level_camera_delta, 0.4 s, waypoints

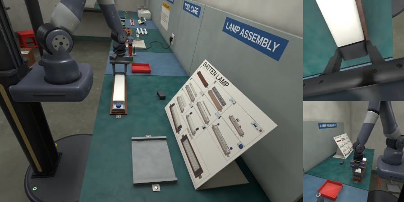R -151 479 956, 0 100 0, -99 0 -12, 55. Base. Camera 527, 5 57 82, 100 -9 0

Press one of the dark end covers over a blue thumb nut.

R500507500500500500490 B500500500
